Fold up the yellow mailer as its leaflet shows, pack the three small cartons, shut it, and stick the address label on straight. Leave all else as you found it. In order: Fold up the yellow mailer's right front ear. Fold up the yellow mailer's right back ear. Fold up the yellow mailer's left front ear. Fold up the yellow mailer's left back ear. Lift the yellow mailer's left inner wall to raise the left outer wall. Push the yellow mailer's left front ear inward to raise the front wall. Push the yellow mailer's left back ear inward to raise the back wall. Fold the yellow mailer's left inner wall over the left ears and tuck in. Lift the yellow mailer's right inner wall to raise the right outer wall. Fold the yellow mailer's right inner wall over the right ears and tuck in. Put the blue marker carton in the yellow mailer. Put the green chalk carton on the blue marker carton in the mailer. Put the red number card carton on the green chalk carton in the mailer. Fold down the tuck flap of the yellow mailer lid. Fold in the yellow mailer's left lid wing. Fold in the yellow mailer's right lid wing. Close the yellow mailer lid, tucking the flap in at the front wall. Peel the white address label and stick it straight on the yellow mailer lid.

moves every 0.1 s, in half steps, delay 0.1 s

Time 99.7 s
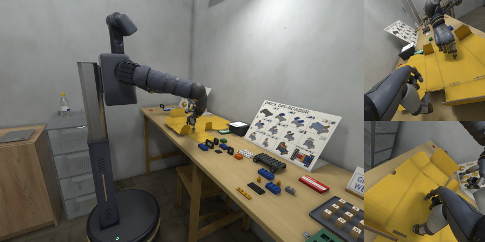C519 R521615548501600501454500589049t516503624i515591626m506544574r490540566l479539559e522532459 L526601605497599484430509571022t517479607i517427608m506456574r490460566l478461560e438550614

L523540476496500499500
L531510464492498491500e506508489
L526494460488496485500
Rt499507501i498504500 L524496455494494485500
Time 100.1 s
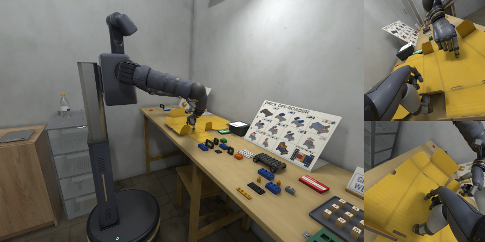C519 R521615548501600501454500589049t516503624i515591626m506544574r490540566l479539559e522532459 L530607599501598480430515570022t517479607i517427608m506456575r490460566l478461560e441553609

Ri498504499 L524508443510492491500
L526524435518492496500
L527540438518494498500
Rt500508500 L527552452511496499500t500499500
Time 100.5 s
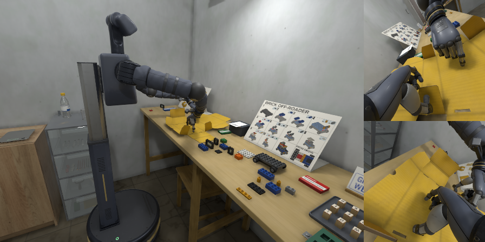C519 R521615548501600500454500589050t516502625i515590625m506544574r490540566l479539559e522532459 L534609586509599488428515567023t517479607i517427608m506456575r490460566l478461560e437557609

L525556470
L511526498502498501500
Ri499504500 L489472526
L472438552500500500500
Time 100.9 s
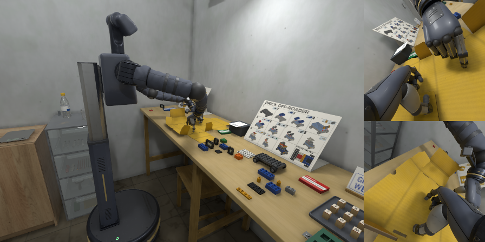C519 R521615548501600500453500589049t516503624i515591625m506544574r490540566l479539559e522532460 L537615581509599492426512567022t517479606i517427608m506456574r490460566l478461560e440560603

Rt501507501 L463434566
Ri499503500 L464438549497502501500e459476552
Rt501507501 L469438517497504501500
L459452484499506502500
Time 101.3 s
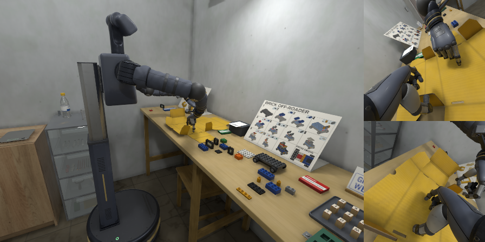C519 R521615548501600501453500588050t516502624i515590625m506544574r490540566l479539559e521532459 L528600591509599492427512567022t517479607i517427608m506456574r490460566l478461560e431556615

L437478462499510502500
L418498449499514502500
L413502445497514501500
L414504450501512496500
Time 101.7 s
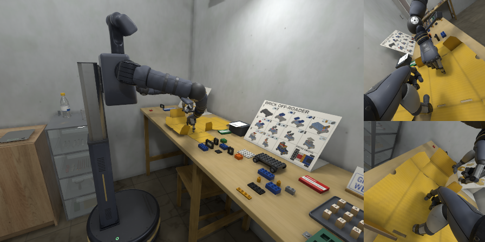C519 R521615548501600501453500588049t517503624i515591626m506544574r490540566l479539559e522532459 L512594582509599492433512573022t517479607i517427608m506456574r490460566l478461560e420556621

L415504459506508489500e420500526
L412504466511506480500
Rt501507501 L410504474515502474500
Ri498503499 L413506494515500474500
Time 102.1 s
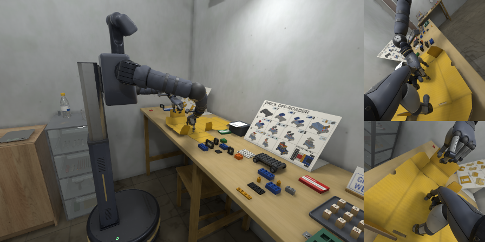C519 R521615548501600501453500588049t517503624i515591626m506544574r490540566l479539559e521532459 L493594573520598498438514577022t517479607i517427608m506456574r490460566l478461560e402557627

L427510524513500475500
L442522546511502479500
L461538554510502484500
L478558545505500491500
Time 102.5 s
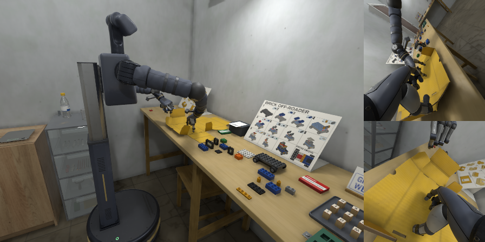C519 R521615548501600500453500588050t516502625i515590625m506544574r490540566l479539559e522532460 L477596578538592508441517579022t517479607i517427608m506456574r490460566l478461560e379551631

L496578524
L510572495
L521542469
Ri499504500 L524506462495504496500
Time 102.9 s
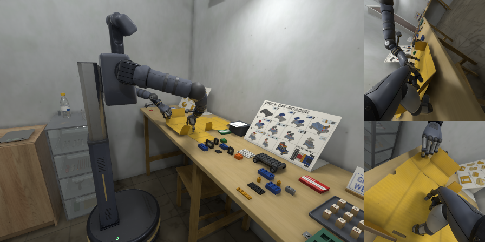C519 R521615548501600500453500588050t516502625i515590625m506544574r490540566l479539559e522532460 L476610580540591509442518579022t517479607i517427608m506456574r490460566l478461560e374551629

L523482470487508489500
Rt502508500 L527474475482508490500
L537476470487506500500
L544484462491504514500
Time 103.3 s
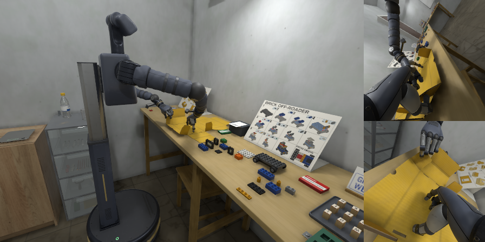C519 R521615548501600500453500588050t517503624i515591625m506544574r490540566l479539559e522532460 L480606573545589499447528580022t517479607i517427608m506456574r490460566l478461560e378554628

L544496462493504527500
L543508466495504534500
Ri498503500 L538516469496504537500
L534526467495504534500
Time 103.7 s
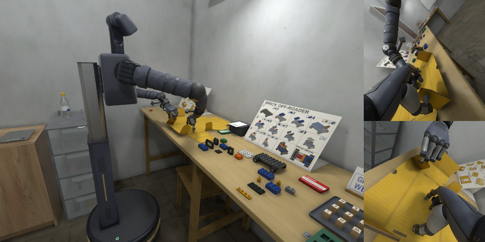C519 R521615548501600501453500588050t517503624i515591625m506544574r490540566l479539559e522532459 L488605564527596494444521580022t517479607i517427608m506456574r490460566l478461560e392560625

L534538463494506532500t500500499
L527548463494504523500
L517552470498502512500
Rt502507501 L504526493
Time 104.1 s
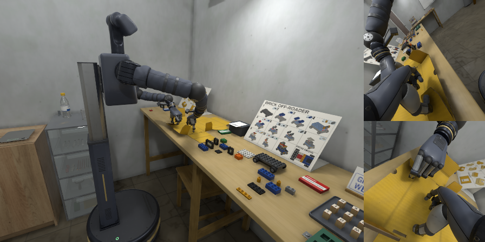C519 R521615548500600501453499588049t517503624i515591626m506544574r490540566l479539559e521532459 L492613555507599490444512582022t517479606i517427608m506456574r490460566l478461560e407565619

L499476527
L493448557t500500501
L485446571
Rt502507501i498503500 L483446562
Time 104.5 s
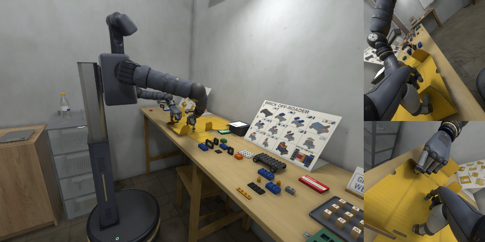C519 R521615548501600501453500588049t517503624i515591626m506544574r490540566l479539559e521532459 L490607561507599490444512582022t517479606i517427608m506456574r490460566l478461560e406563621

L491430539
L501438517
L506470508
L507496504
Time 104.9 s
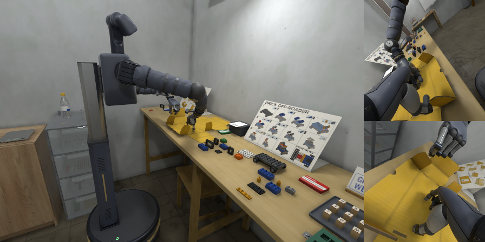C519 R521615548500600501453499588049t516503624i515590626m506544574r490540566l479539559e521532459 L487594568508599490444512582022t517479607i517427608m506456574r490460566l478461560e402556627

hold
Ri499503499
hold
Ri499503498
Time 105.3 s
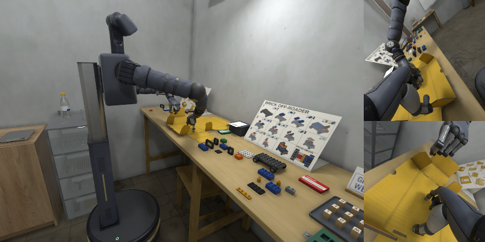C519 R521615548501600501453500588049t516503624i515590626m506544574r490540566l479539559e521532459 L487594568507599490444512582022t517479607i517427608m506456574r490460566l478461560e402556628

hold
hold
hold
R496534501t502508501 L482510477494500498500
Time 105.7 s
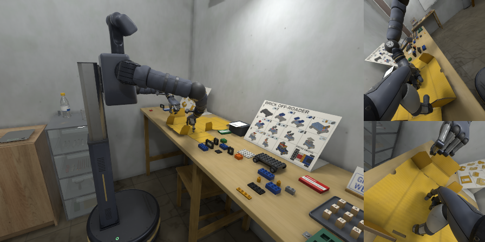C519 R521615548501600500453501588050t517502624i515591624m506544574r490540566l479539559e522532460 L487594568507599490444512582022t517479607i517427608m506456574r490460566l478461560e402556628

R494530506i499503501 L461518453491500495500
R490534509501502503500i498503501 L450536454493502496500
R489540513t502510501i498505501 L453556469
R490542511t502511501i498508500 L469572485
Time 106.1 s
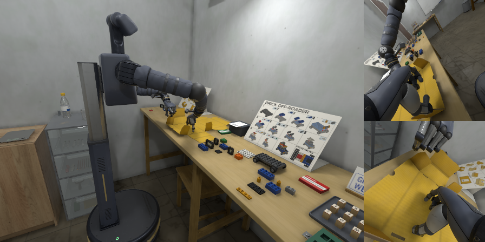C519 R521615549500600501454499589050t517500624i515586625m506544574r490540566l479539559e521532460 L479599559510599486445517582022t517479607i517427608m506456574r490460566l478461560e396558627

Rt502513501i498511500 L494572500
Ri498515499 L524540517
Rt502514500i498517498 L545502528
Ri498519498 L555476531
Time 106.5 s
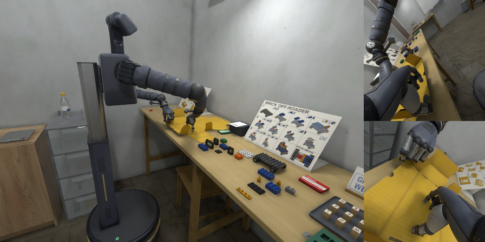C519 R520615551500600502454498589052t517499624i514589626m506544574r490540566l479539559e521533461 L478610559510599486445517582022t517479607i517427608m506456574r490460566l478461560e393562624

Rt502516500i501503499 L555470531
Rt502517501i502499500 L557474532t497500500
Ri502497501 L561484533t496500500
Rt502517501i502495501 L562496536
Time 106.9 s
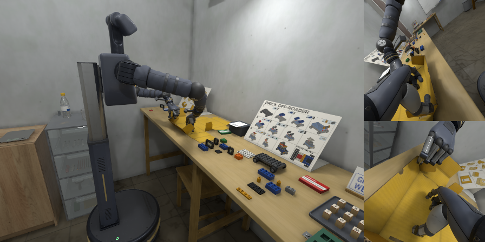C519 R520615551502600500454501589056t517500624i513598624m506544574r490540566l479539559e521532463 L488603565510599486444517581022t519479606i517427608m506456574r490460566l478461560e400560625

Rt501518501i502494502 L564508536t495500500
Ri503493501 L562518536
Rt501519501i503492502 L552522528t496500500
Rt501520500i503491501 L509510505e501496503
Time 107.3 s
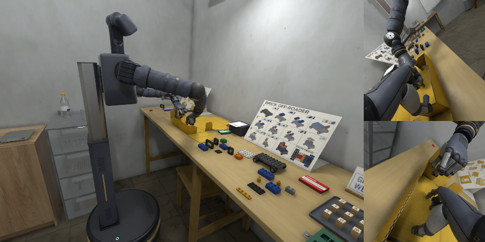C519 R520615551501600500455501589056t518499624i514597624m506544574r490540566l479539559e521532462 L500603571510599486445517581022t516479606i517427608m506456574r490460566l478461560e409560623

Rt500521500i503489501 L463494483
Rt499522500i502488501 L438486471t500500501
Ri502487502 L441482469
Rt498523500i502485502 L473460487497498501500t501500501
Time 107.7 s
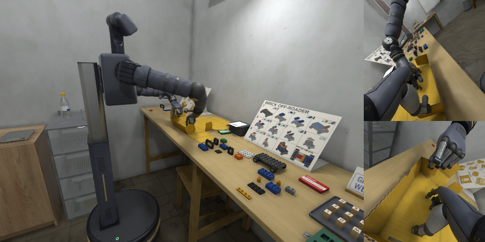C519 R520615551501600500455501589056t518499624i515597624m506544574r490540566l479539559e521532462 L492600567510599487445517582022t514479606i517427608m506456574r490460566l478461560e405559625

Rt498524500i502484502 L512438508497494501500t502500500
Rt498525500i503483502 L544440532497490501500
Ri503483502 L558452541497486501500t502500500
Rt498526500i503482502 L543474529499490502500
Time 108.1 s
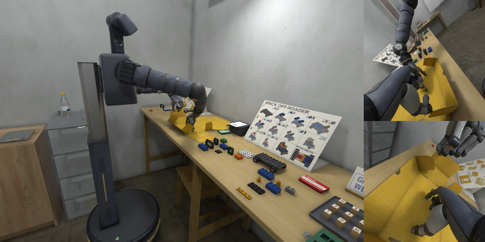C519 R520615551501600500455500589055t518499624i514595625m506544574r490540566l479539559e521532462 L495588569511598486440518578022t516479606i517427608m506456574r490460566l478461560e405555627

Rt498526500i503483501 L521492513500496500500
Rt498524499i502484500
Rt498521499i502486500
hold
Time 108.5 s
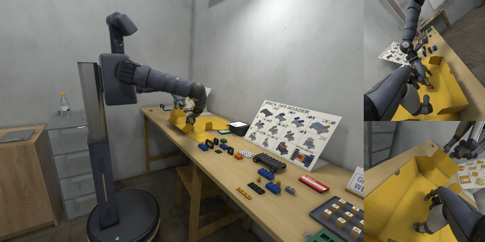C519 R520615552501600500455500589043t516508625i516588625m506544574r490540566l479539559e521532462 L498585572511598486438518576022t517479607i517427608m506456574r490460566l478461560e408554627

Rt499515499
Rt500512499i501491500 L525510513500498500500
Rt500508500i501492501 L557518532501494496500
Rt501505501i501493501 L580522544503490492500
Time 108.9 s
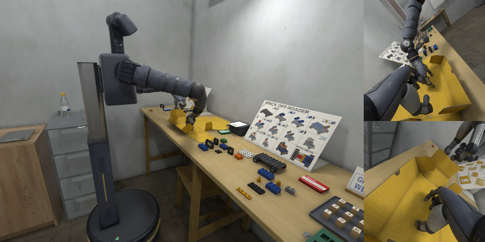C519 R520615552501600501455500589035t515515624i516586625m506544574r490540566l479539559e521532462 L501586573512598487437518576022t517479607i517427608m506456574r490460566l478461560e409554627

Rt501502501i501495501 L588524547505488491500
Rt502500501i501496500 L587526548504488493500
R498544489t501497501i500497500 L587526548504490493500
Rt501495501i500498500 L587524548503490491500
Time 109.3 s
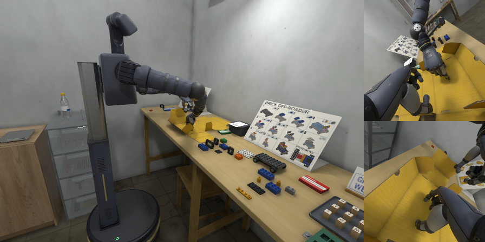C519 R520615552501600501455500589035t515514625i516585626m506544574r490540566l479539559e521532462 L518591583518598491432520571022t517479607i517427608m506456574r490460566l478461560e418555623

Rt502493500i500499500 L586524546503490491500
Rt502491500i500501500 L586524546505488491500e553494474
Rt502489500i500502500 L588524547505488491500e558490471
Rt502488500i500504500 L582534545504490493500
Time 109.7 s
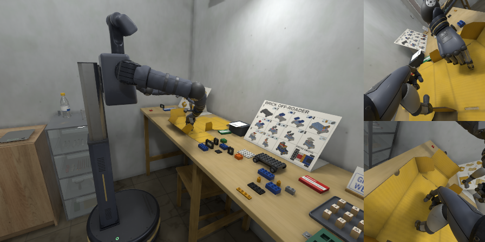C519 R520615552501600501454500589036t515513624i516584626m506544574r490540566l479539559e521532463 L536595593525597495428522566022t517479607i517427608m506456574r490460566l478461560e429555617

Rt502486500i500505500 L571554539
Rt502484500i500506500 L550574526501498498500
Rt502482500i500508500 L526586511
Rt502480499i500509499 L499566497503500499500
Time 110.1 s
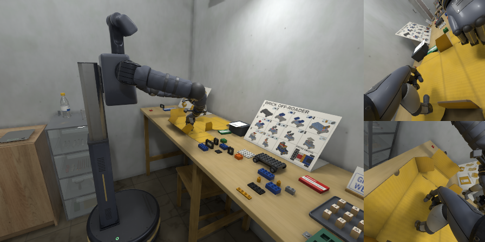C519 R520615552501600501454500589037t515513624i516584626m506544574r490540566l479539559e521532462 L548607599528596496427524564022t517479607i517427608m506456574r490460566l478461560e442554607

Rt501479498i499509499 L475520485506504496500
Rt501479498i499502500 L463482477506510494500
Rt501478498 L463466473509514492500
Ri500498500 L464466469510518491500
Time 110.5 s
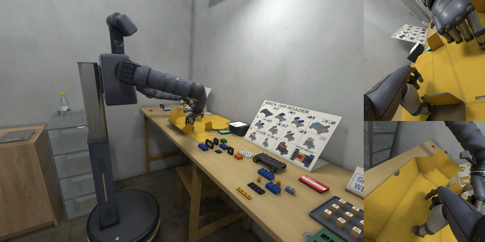C519 R519615553501600501454500589052t515501624i515593625m506544574r490540566l479539559e521532463 L542609596532595499431524568022t515479607i517427608m506456574r490460566l478461560e436559608

Rt501494499i501498500 L462474470510518491500e451502534
Rt500503501i501495501 L456480473509516492500
Rt500506501 L451490471509516492500t503501500
Rt500508501i501494501 L450500466511516493500
